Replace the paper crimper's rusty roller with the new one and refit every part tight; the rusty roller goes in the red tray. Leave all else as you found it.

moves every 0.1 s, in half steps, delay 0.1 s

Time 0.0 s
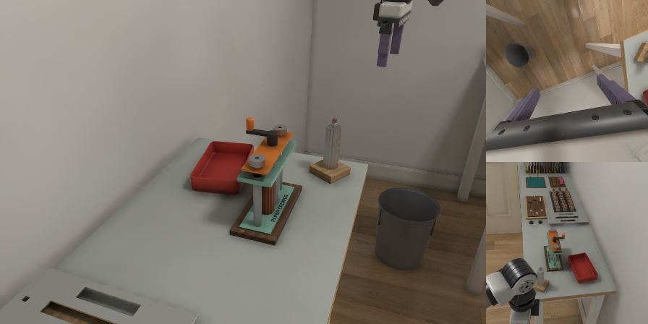C530 R584571492501600500449501414110e672529493

hold
B500502500
B498508500
B497517500
B495526500
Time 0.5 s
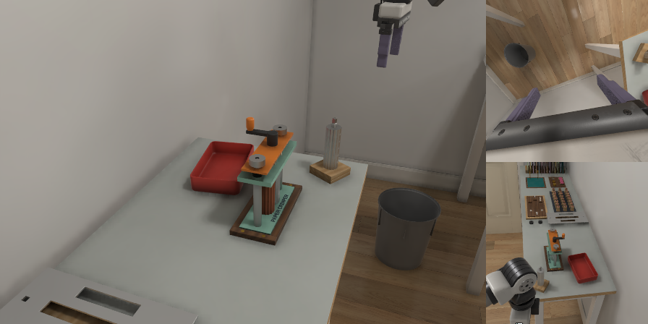C530 R583571491501600500449500414110e672529492

B494532500
B493536500
B493538499
B493538499
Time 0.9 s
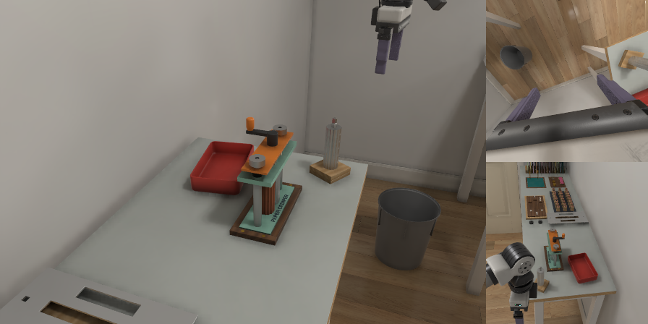C530 R578571477501600500449501414110e668529480

B494535500
B495531500
B495525500
B496518500
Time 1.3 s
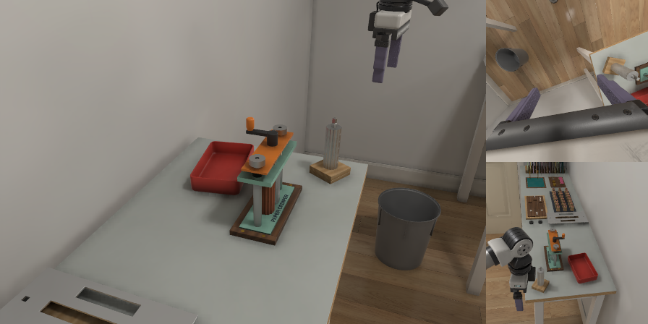C530 R573571462501600500449501414110e662529463

B498509500
hold
hold
hold
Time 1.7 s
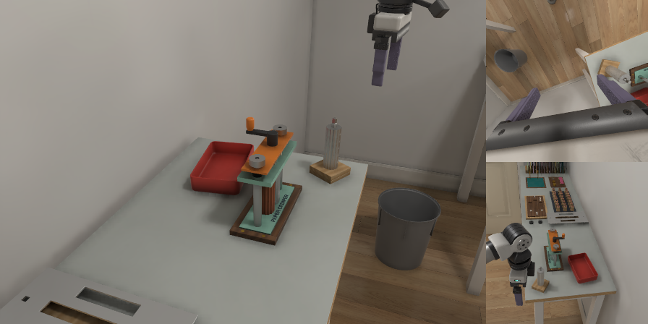C530 R572571460501600500449501414110e661529461

hold
hold
hold
R481498485500498500460
R460494467499498502460
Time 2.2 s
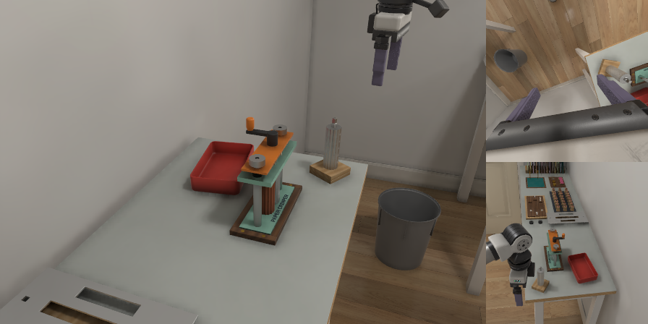C530 R572571460501600500449501414110e661529461

R432492443499496502460
R412490427500494500500
R400488416500492500465
R395488412500492500500e384472492
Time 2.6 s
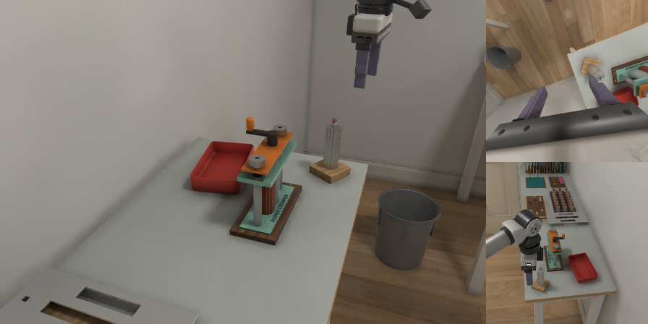C530 R557569447500600500453500412073e648526463

R395488412499492502500
R395488412499492502500e371506486
R395488412499492502500e368516479
R395488412500492500500
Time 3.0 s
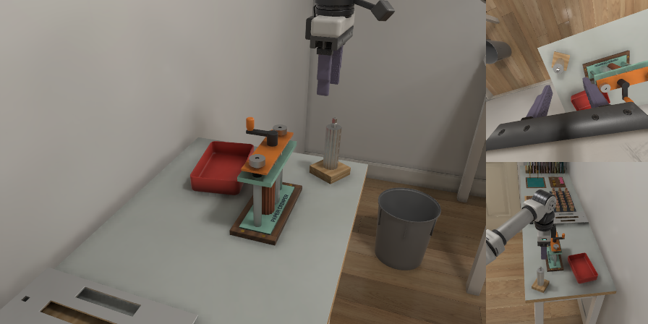C530 R532566426500600500458500409060e614524459

R399488415500492500500
R405490419499494502500
R424492437499494502500
R447494458
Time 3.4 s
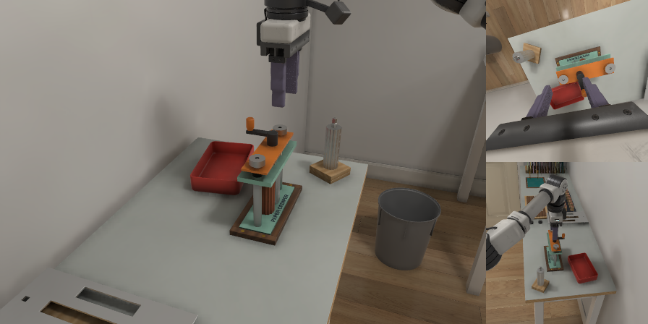C530 R514564411501600499462500407060e596523451

R473496479
R490498493
hold
hold
hold
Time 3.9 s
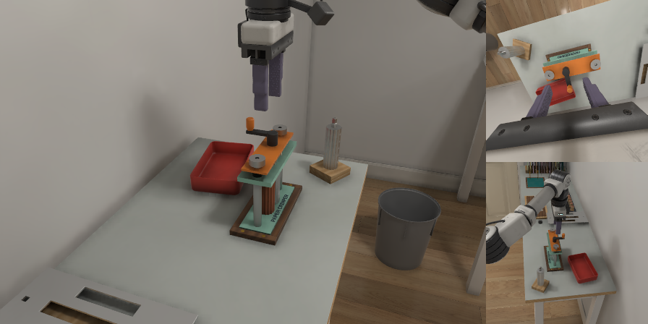C530 R509563407500600500463500407060e588523446

hold
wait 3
R503522500502498501472
R507544497503498500500
R507562497
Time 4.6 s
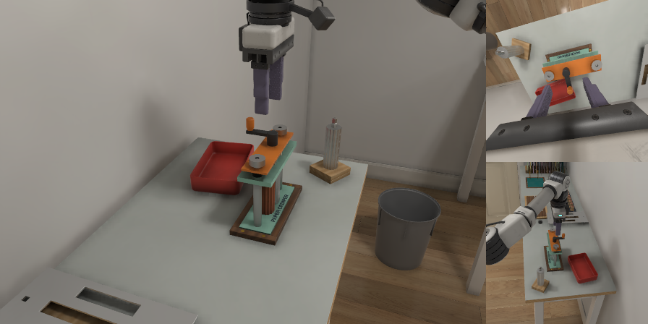C530 R509567406500600500464500407057e589525447

R506566499
R504560501
R503548500
R501528498
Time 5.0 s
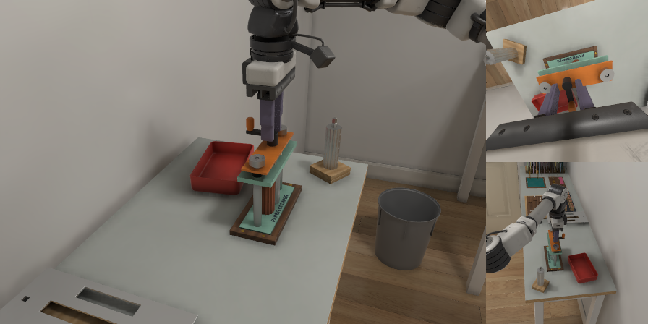C530 R510579406500600501464501407032e589529449

hold
hold
R500498500500500500468
hold
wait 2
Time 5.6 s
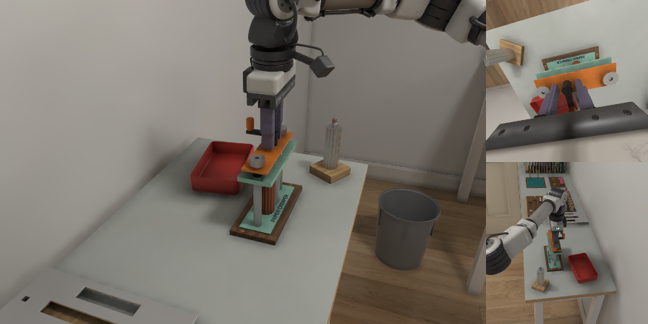C530 R510581406500600501464501407032e589531450

hold
hold
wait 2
R500496500
R500492500
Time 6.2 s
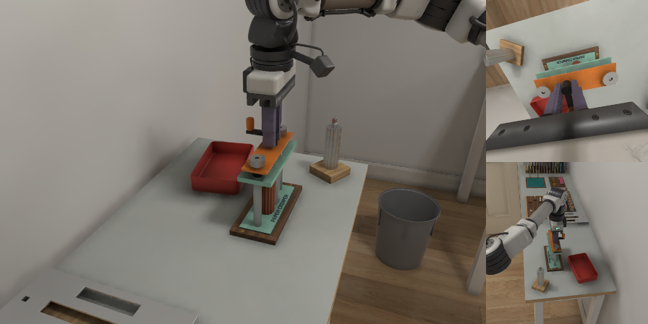C530 R510581406500600501464501407018e589531450

R500488500
R500488500
R500494500
hold
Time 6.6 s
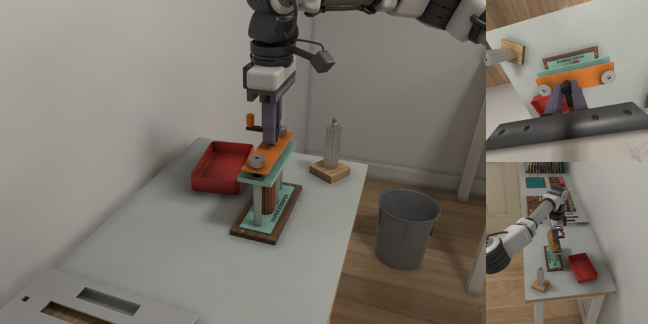C530 R510579406500600501464501407018e589530450

hold
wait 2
R500484500500502500500
R501470498500510500500
R506468495498540496500e504472488
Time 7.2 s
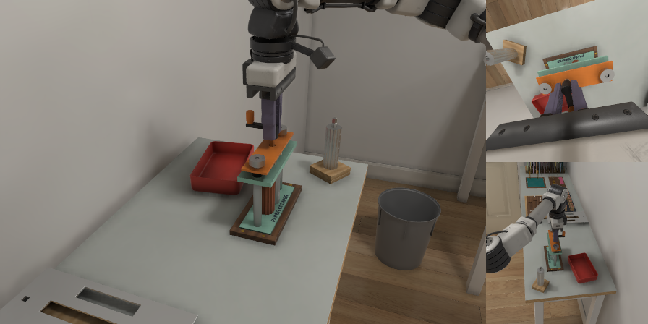C530 R510577406500600501463501407018e589529449

R511480491496570492500e505470489
R514486488491592491500e507490500
R515490489489604492500e512506511
R518496488487608494500e520508517
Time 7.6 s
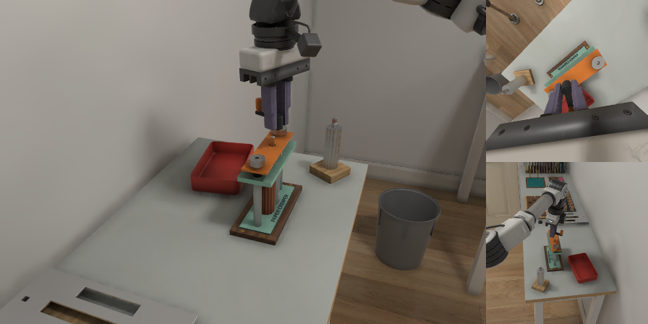C530 R513572404504600495421500439018e590525448

R516500487486610495500e527514524
R516504487487610498500e531526532
R515508489486610500500e539522532
R516514487486608502500e548508529
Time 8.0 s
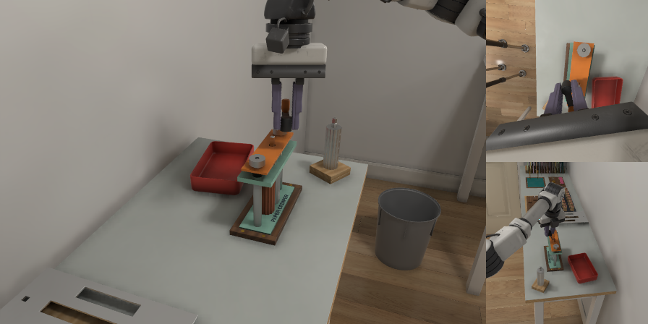C530 R516573401497599484401500515018e596528453

R516518487488610506500e551508528
R516524487489610509500e551496521
R515532489490608510500e548474509
R515544489495604511500
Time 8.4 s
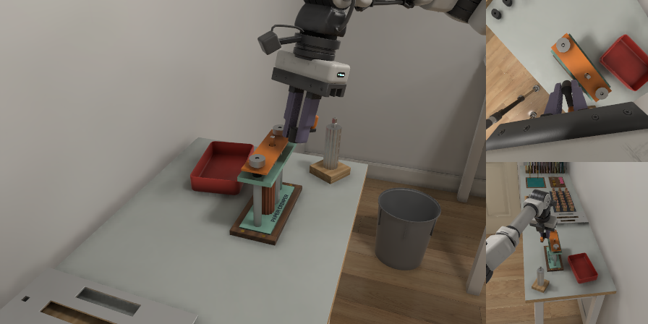C530 R520577399479597485441499581018e606529458

R514552488496600512500e516456487
R514574490496596512500e485506497
R513596492499590512500e453566511
R509606494501570508500e443582509
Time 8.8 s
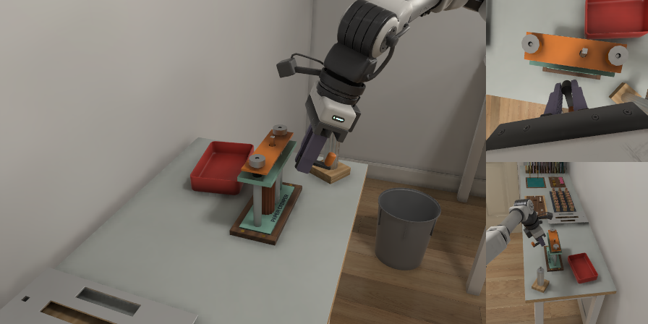C530 R523591396466594504509499600018e609524457

R503602495501544506500
R502580497500522503500
R503556500499508502514
R502530501500502500500
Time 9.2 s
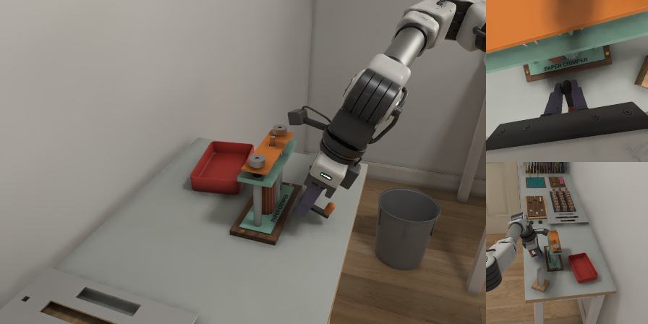C530 R524611395464592514536500593018e599538458

hold
R498500499
hold
R500500500
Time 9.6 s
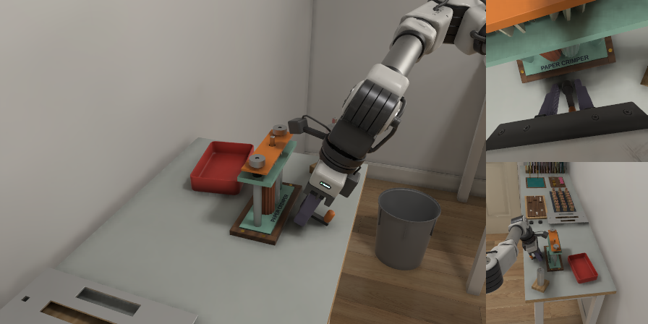C530 R524612395465592515536499593032e598539458

hold
hold
hold
R500478500
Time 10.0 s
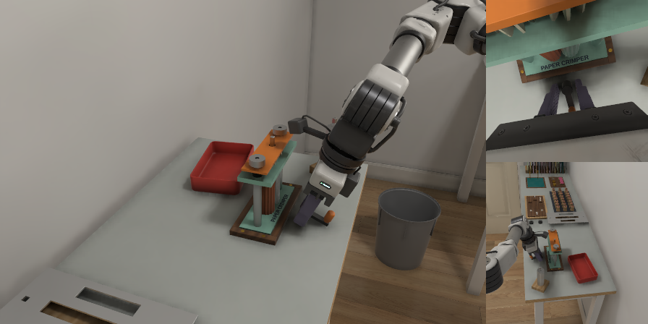C530 R524612396465592514536499593032e598539458

R500452500500500500503
R500426503
R497410508498504496500
R491396520495512489500e511472495
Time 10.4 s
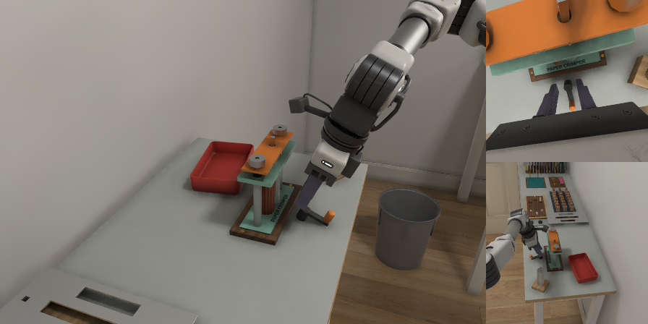C530 R524601396465593514537499593035e600534458

R484390537491520481500e498492496
R475398560483530471500e486496492
R466418576478540465500e476492486
R466456576477540467500e471500485
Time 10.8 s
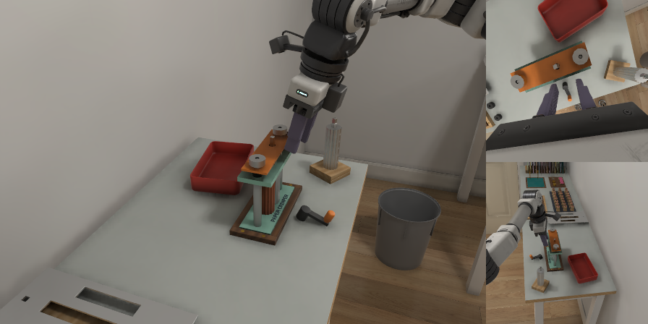C530 R519579406482598511553500585035e601531457

R473494564481534472500e472516491
R483526539487520484500e481524499
R492540514496508495465
R500528500
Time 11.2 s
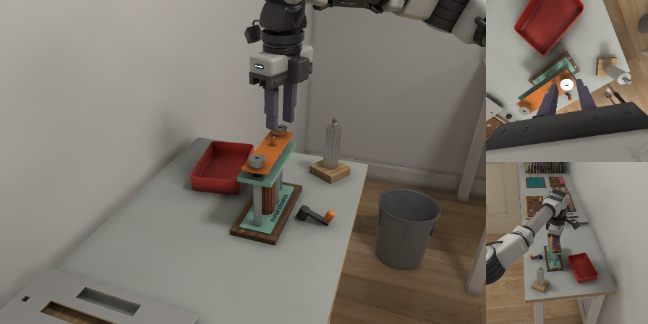C530 R514579417500600500569500572035e596533455

R501512498
R500502500500500500500
hold
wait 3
R499502502500478500500
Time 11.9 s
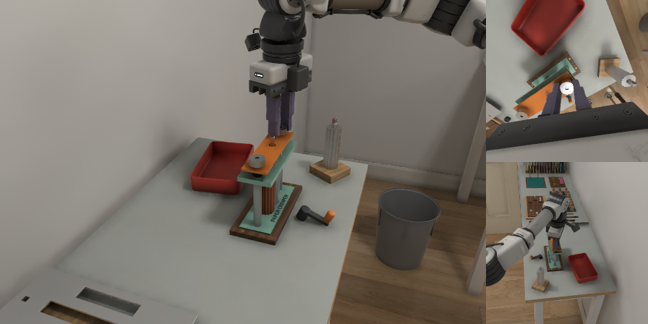C530 R514581416500600500569500572023e596534455

R499502502500456500500
R500502500500446500500
R500502500500440500500
R500502500500420500500
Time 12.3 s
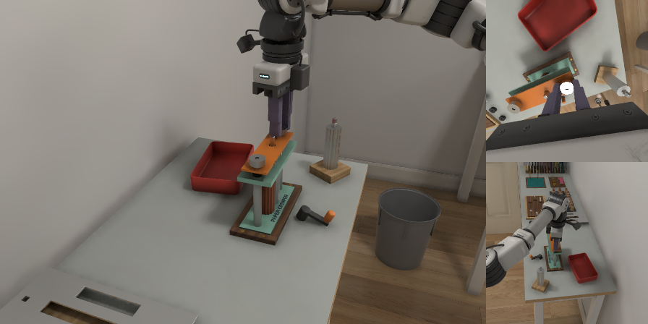C530 R514581416500600500549500587023e595536455

R500502500500398500500
R500502500500388500500
R500502500500386500500e503494500
R500502500500384500500
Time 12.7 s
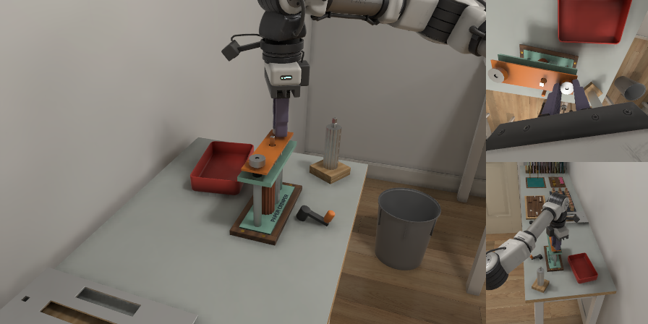C530 R514581416500600500474500597023e594538456

R500502500500384500500
R500502500500386500500e502502501
R500502500500386500500e503492500
R500502500499386502500
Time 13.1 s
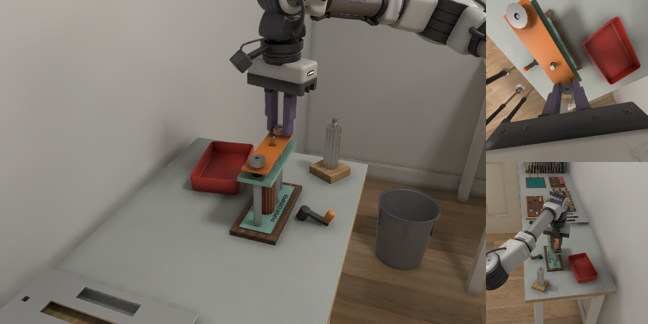C530 R514581416500600501416500555023e594539456

R500502500499386502500
R500502500500386500500e503494500
R500502500500386500500
R500502500500386500500
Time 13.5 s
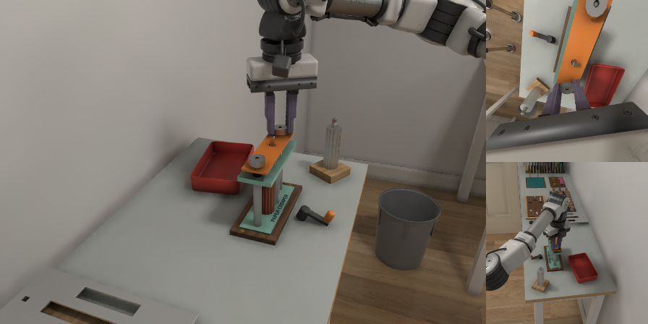C530 R514581416500600501403501475023e594539456

R500502500500386500500e499508502
R500502500500386500500e506486499
R500502500500386500500
R500502500500386500500
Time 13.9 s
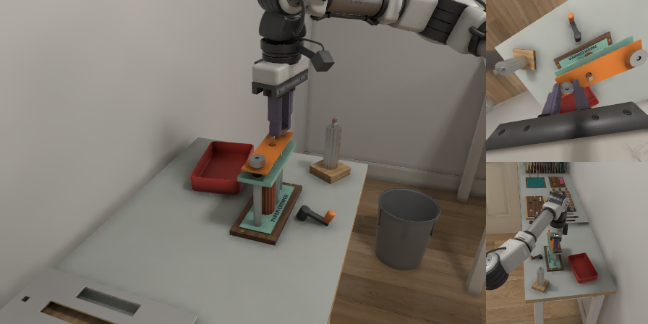C530 R514581416500600501453501412023e594538456

R500502500500394500510
R500502500500432500500
hold
hold
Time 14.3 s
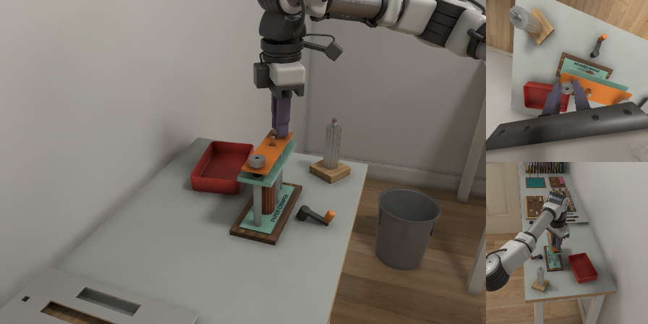C530 R514581416500600501521501402023e594541456

R500502500500500500500
hold
hold
hold
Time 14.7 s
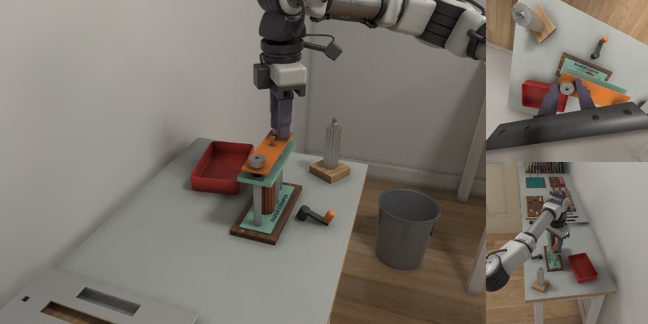C530 R514581416500600501523501403033e594541456

R500498500500508500500
R500498500500548500500
R500500500500590500500
R500500500500612500500
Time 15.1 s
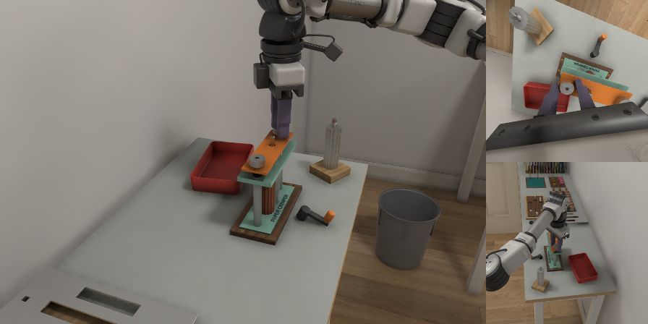C530 R514581416500600501510501400033e594540456

R500500500500616500500
R500500500500616500500
R500500500500616500500
R498498499499616502500
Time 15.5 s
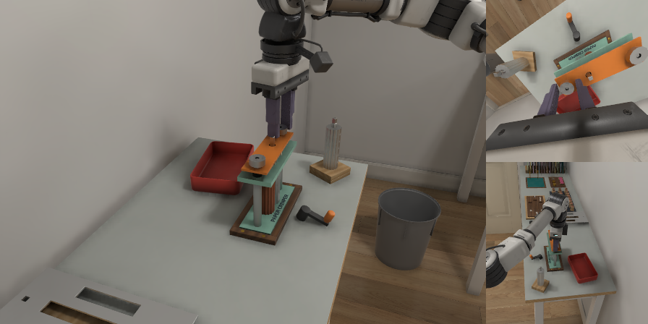C530 R515581416501600501433501426033e595536455

R500498500500616500500
R500500500500614500500e509466491
R500500500500614500500
R500500500500616500500e503494500
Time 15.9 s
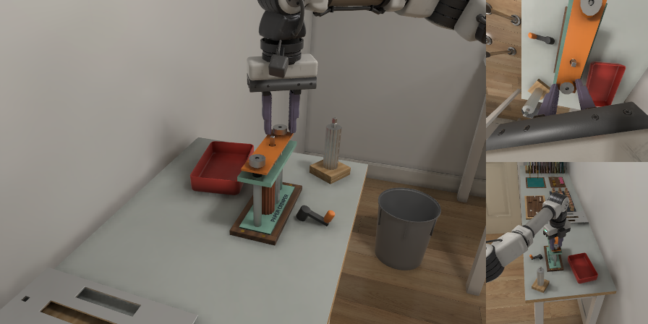C530 R514581416501600501400501501033e596530454

R500500500500616500500
R500502500500616500500e500502500
R500500500500616500500e499506502
R500500500500616500500
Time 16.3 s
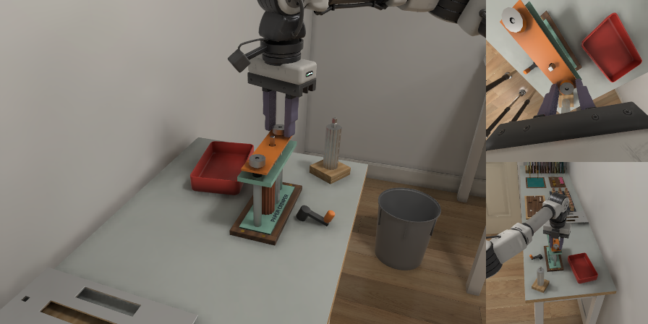C530 R514581416500600501434500575033e597528453

R499500502500616500500e499504502
R500498500500616500500
R500500500500616500500e500500500
R500500500500616500500e499506502
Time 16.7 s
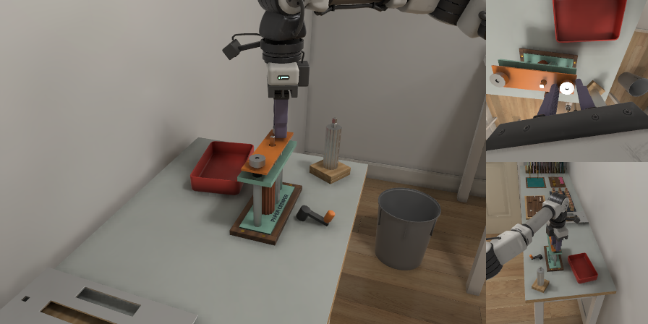C530 R514581416500600500523500597033e597528454

R500500500500616500500
R500500500501616498500e500502500
R502500501501616498500e499504502
R500502500500616500500e500498500
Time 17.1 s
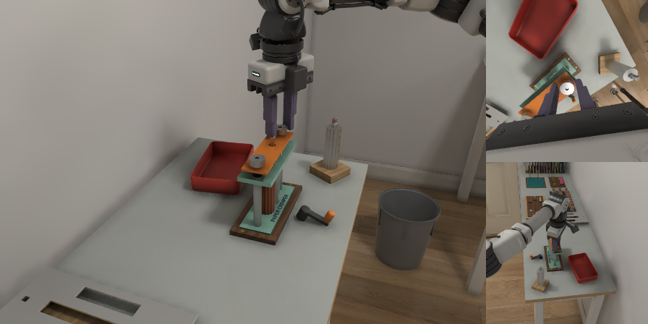C530 R515581416500600501583499556033e597528454

R500500500500616500500e502500501
R500498500500616500500e500500500
R500500500500608500467
R500500500500568500500
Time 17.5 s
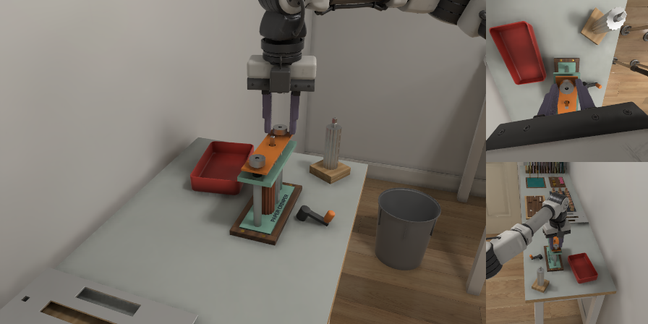C530 R515581416500600501597500475033e597529454

R500500500500526500500
hold
hold
R500500500
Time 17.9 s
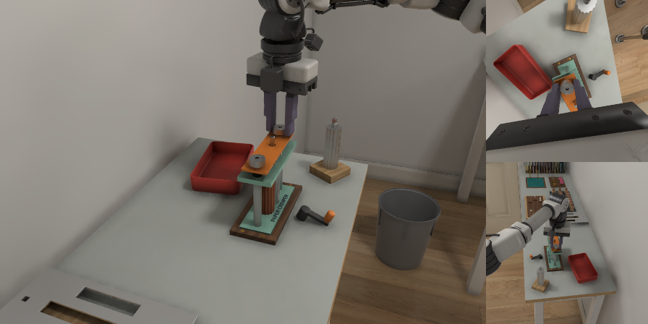C530 R515581416500600501585500447024e597526453

hold
hold
R500500500500454500500
R500500500500406500500
R500500500500386500500
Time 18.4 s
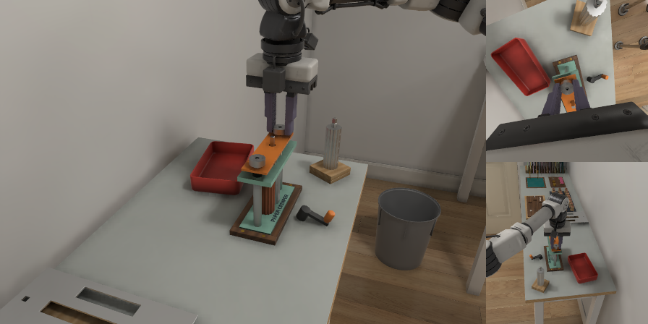C530 R515581416500600501597500477023e597529454

R500500500500386500500
R500500500500386500500
R500500500500384500500
R500500500500384500500
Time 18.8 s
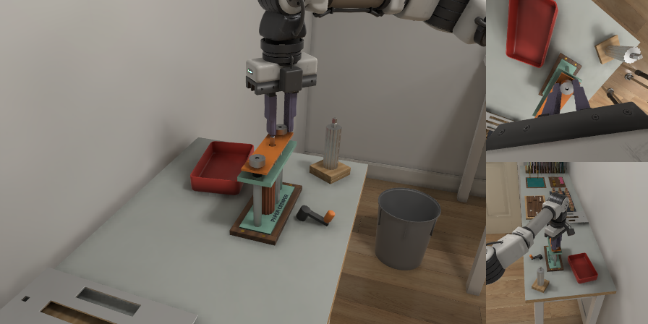C530 R514581416500600501588500548023e596533455

R500500500500384500500e492528504
R500500500500384500500
R500500500500386500500
R500500500500386500500e503494500
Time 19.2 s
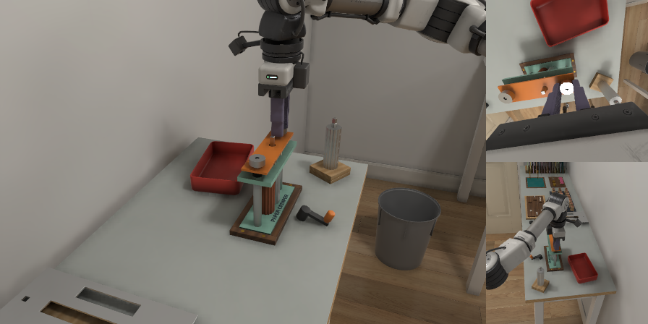C530 R514581416500600501522499598023e594538456

R500500500500384500500
R502500501500384500500
R500500500500384500500e502502501
R500500500500386500500e503492500
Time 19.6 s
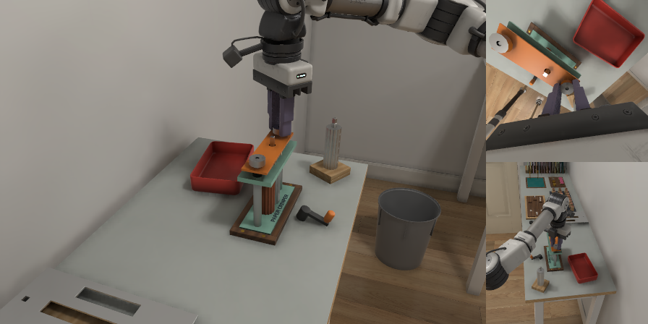C530 R514581416500600501442500582023e594539456

R499500502500386500500
R499500502500384500500e499508502
R499500502500384500500e501492498
R500500500500384500500
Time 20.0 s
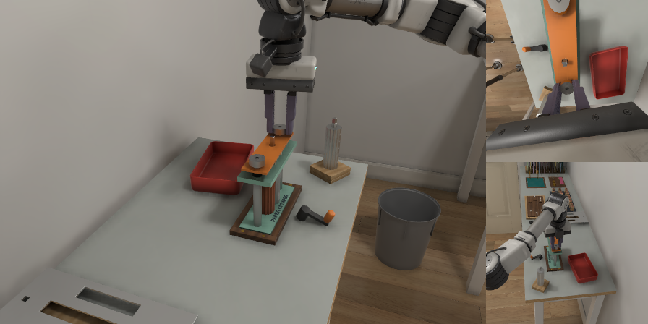C530 R514581416500600501400500501023e594538456

R500500500500386500500
R499500502500384500500e500500500
R499500502500384500500e504486498
R500500500500386500500
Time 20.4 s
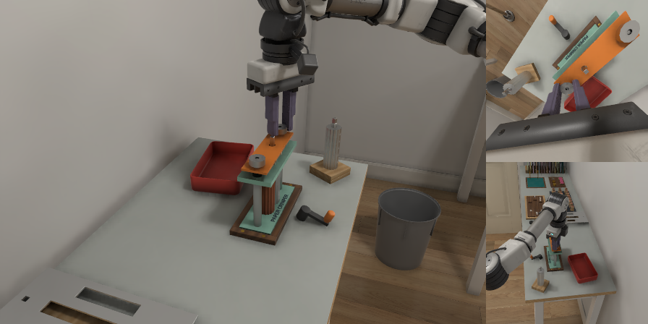C530 R514581416500600501426501433023e594539456

R500500500500386500500
R500500500500384500500
R500500500500392500510
R500500500500432500500
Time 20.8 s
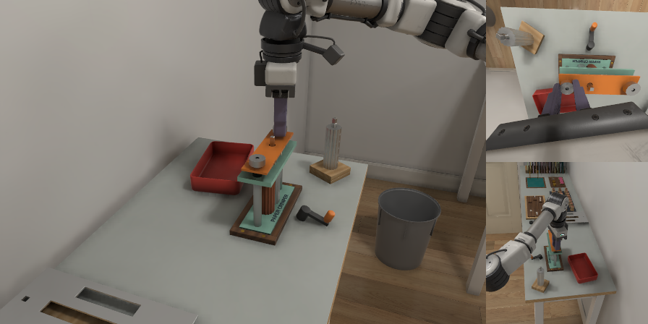C530 R514581416500600501508501400023e594542456

R500500500500474500500
hold
hold
hold
